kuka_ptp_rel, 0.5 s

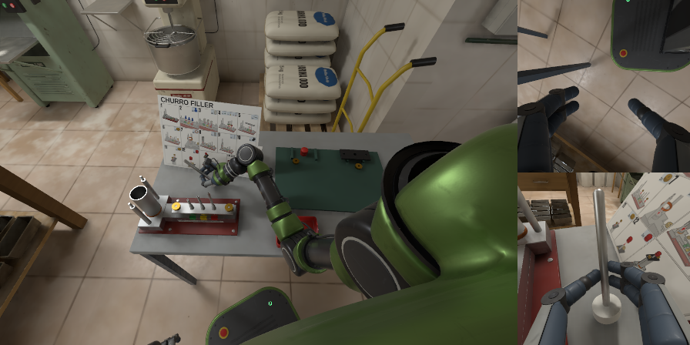R joints 1 10 95 57 -94 30, 632 -71 897, 68 48 -55, 66 -73 18, 6, tips 0 -11 144, 12 12 146, -12 12 146. L joints -5 -51 133 0 -106 0, 138 216 757, 27 -2 -96, -96 7 -27, 70, tips 0 44 145, 12 -43 147, -12 -43 147. Torso joints 600. Base. Head -28 54. Camera 96 -34 1596, 51 -27 -81, -47 -88 0

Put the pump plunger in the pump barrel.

R: PTP_REL {A1 6.31, A2 -2.43, A3 -8.00, A4 16.47, A5 -0.42, A6 -19.39}
R: GRIP(0.0)
L: GRIP(70.3)
